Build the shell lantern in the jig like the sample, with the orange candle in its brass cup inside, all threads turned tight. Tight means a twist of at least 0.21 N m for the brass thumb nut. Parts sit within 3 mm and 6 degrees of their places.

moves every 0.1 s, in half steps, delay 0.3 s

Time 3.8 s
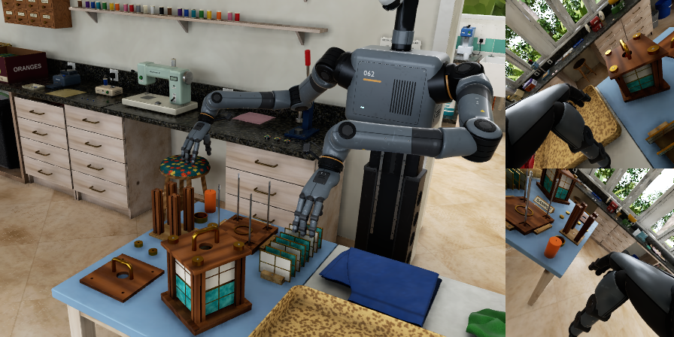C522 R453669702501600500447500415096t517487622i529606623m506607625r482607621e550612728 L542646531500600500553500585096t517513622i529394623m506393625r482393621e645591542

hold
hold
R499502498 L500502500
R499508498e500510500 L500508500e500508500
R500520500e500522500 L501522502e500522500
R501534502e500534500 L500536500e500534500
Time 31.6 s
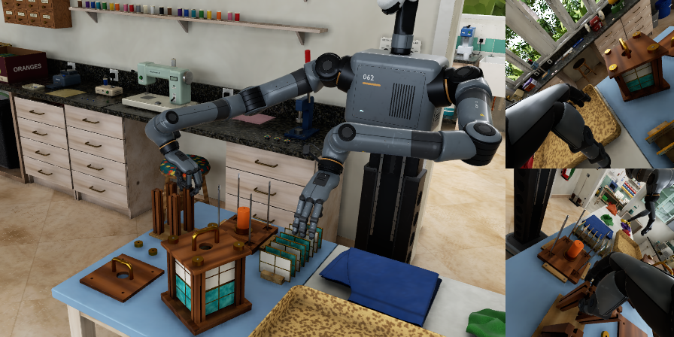C522 R453666616500600501587501451031t517523623i526570625m506570624r487540567e502602671 L542646531500600500553500585096t517513622i529394623m506393625r482393621e645593542

Rt500503500i500495500m500496500
Rt500499500i500501500m500496500
Rt500506499i500497499m500498499r500500499
Rt501515496i500494498m500495498r500500497
Rt502522493i499490497m500493496
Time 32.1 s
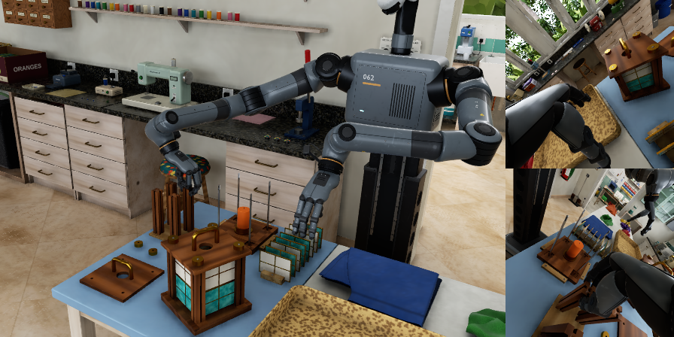C522 R453665616500600501587500451024t517525624i525565625m506565625r487540567e502602670 L542646531500600500553500585096t517513622i529394623m506393625r482393621e645593542

Rt502520494m500492496r500500497
R500498500i499489497m500490496r500500497
R500486500r500500497
R503470501r500500497
R505458502i499490497r500500497
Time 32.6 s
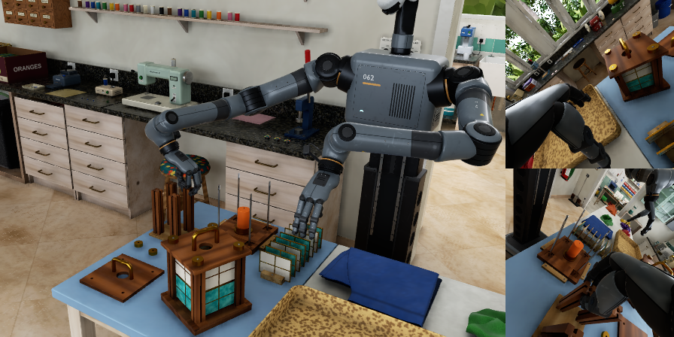C522 R453666616500600501587500451021t517528623i525565624m506565624r487541564e502602670 L542646531500600500553500585096t517513622i529394623m506393625r482393621e645593542

R512450503
R536444508r500501497e500484557
R560442512
R575440514
R579436515r500501499
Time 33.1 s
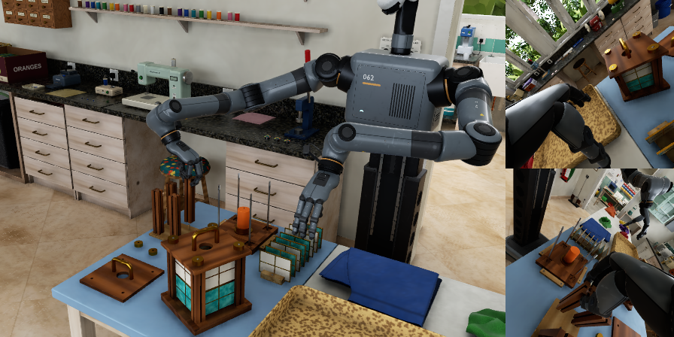C522 R455656616500600501587501451021t517528623i525564624m506565624r487541559e502601675 L542646531500600501553500585096t517513622i529394623m506393625r482393621e645593542

R576432512
R569430506
R554422493
R537414481
R516410467499502498500
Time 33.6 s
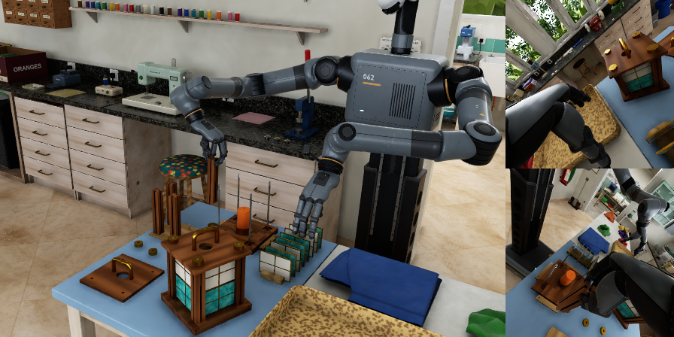C522 R475638620499600501587502451021t517528623i525564624m506565624r487542557e505595696 L542646531500600500553500585096t517513622i529394623m506393625r482393621e645593542

R498414457
R488430455
R487452457
R491488471
R496518486
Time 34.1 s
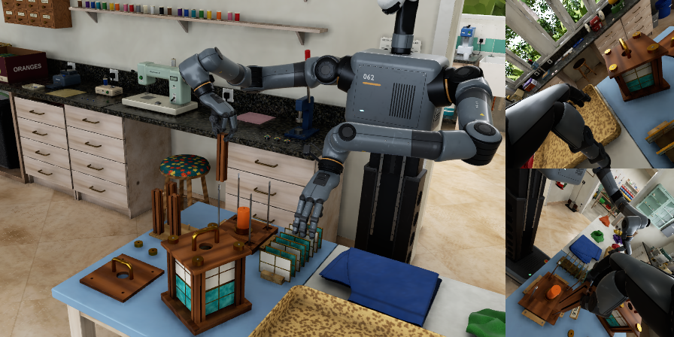C522 R480615612499600501587501451021t517528623i525564624m506565624r487542557e502588694 L542646531500600500553500585096t517513622i529394623m506393625r482393621e645593542

R499526498
R498520501
hold
hold
hold
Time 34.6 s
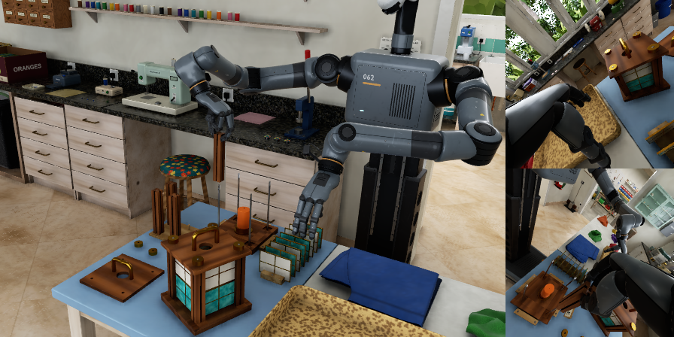C522 R479615607500600501587501450021t517528623i525564624m506565624r487542557e500588687 L542646531500600500553500585096t517513622i529394623m506393625r482393621e645593542

hold
R501500502
hold
hold
hold
R502502499
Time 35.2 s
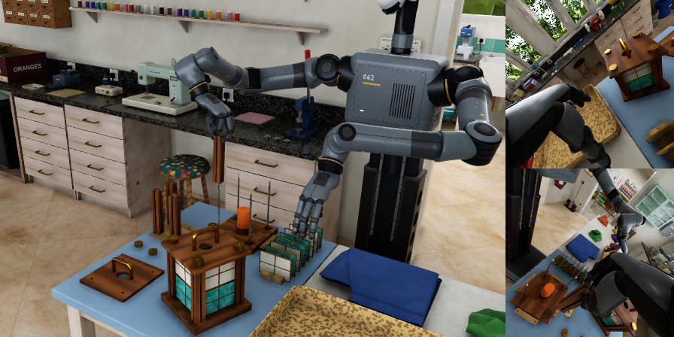C522 R478616607500600501587501450021t517528623i525564624m506565624r487542557e500589687 L542646531500600500553500585096t517513622i529394623m506393625r482393621e645593542

R500506500501502497500
R500510500503502497500
R499510498
R499510498e500498500
R500510500e501494506
R501510502e502502504
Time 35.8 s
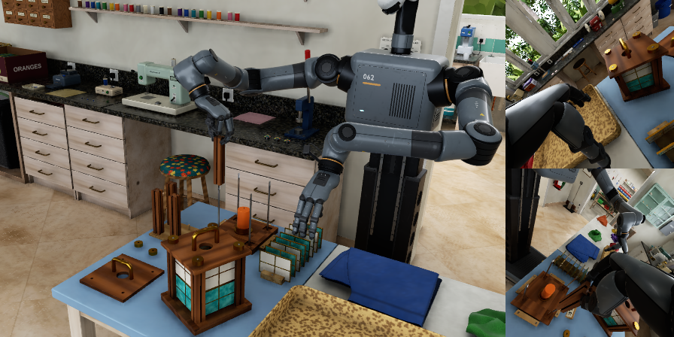C522 R478617607501600502586500450021t517528623i525564624m506565624r487542557e500589687 L542646531500600500553500585096t517513622i529394623m506393625r482393621e645593542

R503510501e500504500
Re500502500
hold
hold
hold
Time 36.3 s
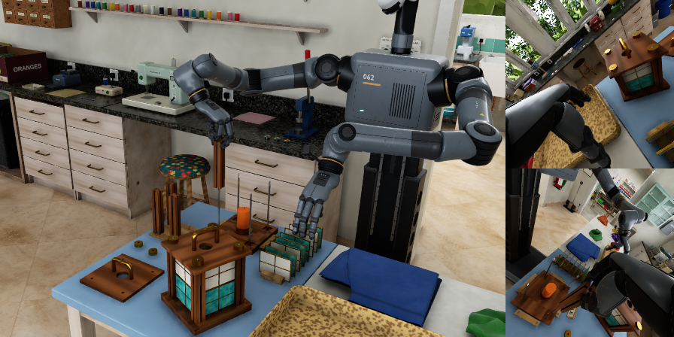C522 R479620606501600502586500450021t517528623i525564624m506565624r487542557e500589687 L542646531500600500553500585096t517513622i529394623m506393625r482393621e645593542

R500516500
R500534500
R500556500
R500574500
R500584500
R500584500
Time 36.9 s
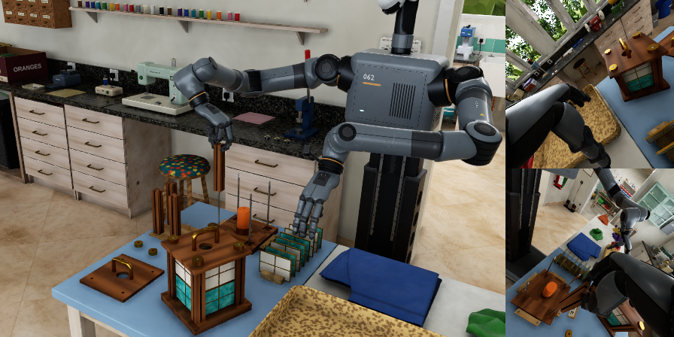C522 R478624606501600502586500450021t517528623i525564624m506565624r487542557e501591687 L542646531500600500553500585096t517513622i529394623m506393625r482393621e645593542

R501584502
R501582502500500500500
R500576500
R500566500t503519495r500501499
R502548499
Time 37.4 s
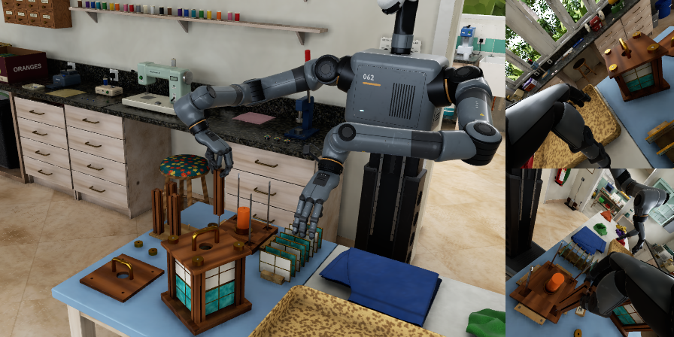C522 R478646606502600502586500450021t517528623i525564624m506565624r487542557e504600687 L542646531500600500553500585096t517513622i529394623m506393625r482393621e645593542

R503530501
R500516500
R500512500
hold
hold
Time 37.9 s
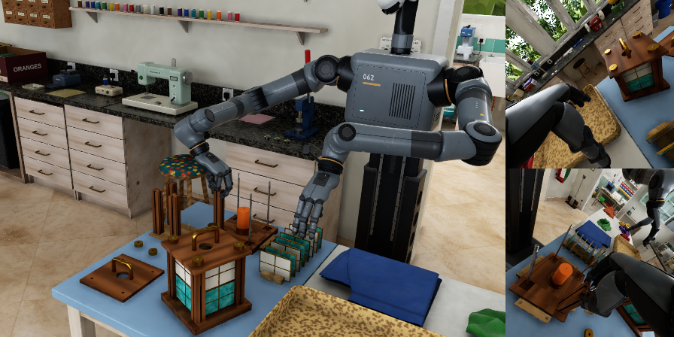C522 R479662606502600502586500450021t517527623i525564624m506564624r486543556e506606685 L542646531500600500553500585096t517513622i529394623m506393625r482393621e645593542

hold
Rt501510498i500495499m500495499
R500500500t500499500i500499500m500499500
Ri500501500m500501500
Rt500499500i500502500m500502500
R500500500t500499500i500502500m500503500
Rt500498500i500503500m500503500
Rt500494500i501507500m500507500r500498504
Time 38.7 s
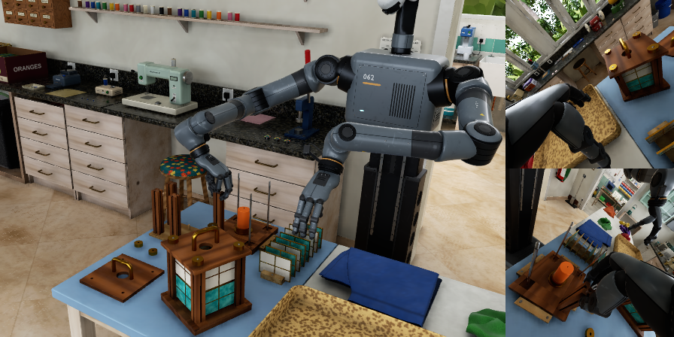C522 R479664606502600502586500450024t517525624i525566625m506565624r486543556e506606685 L542646531500600500553500585096t517513622i529394623m506393625r482393621e645593542

R500496500r500499505
R500482500t500496500r500499505
R498462501500502500500r500499506e493480508
R491438500500508500500e491472513
R476424496500520500500r500499504e489470509
R448430491500540500500
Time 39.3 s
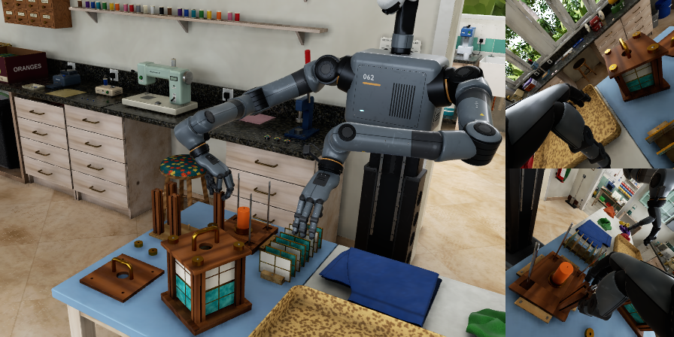C522 R479662606502600502586500450037t517520624i526573625m506573624r487542561e506606685 L542646531500600500553500585096t517513622i529394623m506393625r482393621e645593542

R425440486500556500500r500500502
R414446484500564500500
R414448484498566501500
R416450485498566501500
R424460486499566503500
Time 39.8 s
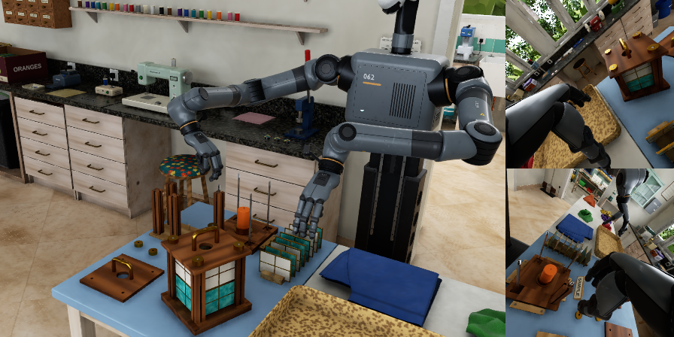C522 R468645605502600502568500427038t517519623i526574625m506574624r487541566e503598687 L542646531500600500553500585096t517513622i529394623m506393625r482393621e645593542

R440490490501566502500
R457526493501564502500
R476564496501564502500e512512532
R491588500501564502500e519522537
R501590502499558503500
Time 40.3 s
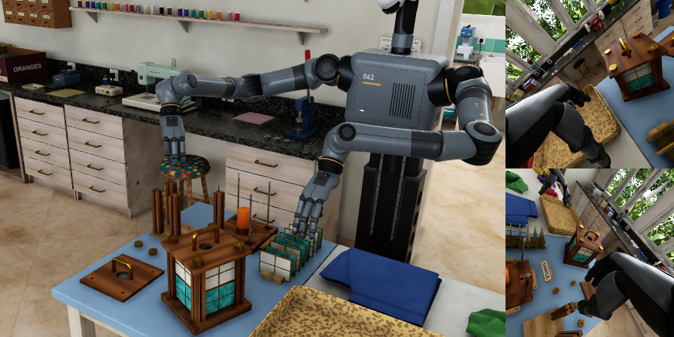C522 R446634601503600501512500401038t517519623i526574625m506574624r487541567e501594686 L542646531500600500553500585096t517513622i529394623m506393625r482393621e645593542

R504576500499546503500
R505552498499530503500
R505528498500516500500
R502512499500506500500
hold
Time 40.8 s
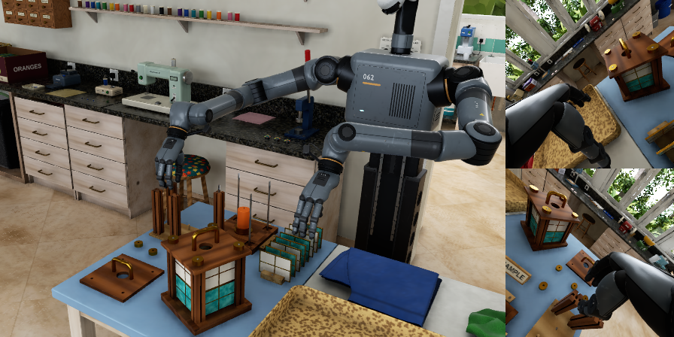C522 R443654601503600500457501410038t517519623i526574625m506574624r487541567e506600693 L542646531500600500553500585096t517513622i529394623m506393625r482393621e645593542

hold
hold
hold
R503510503501500502500
R502522505
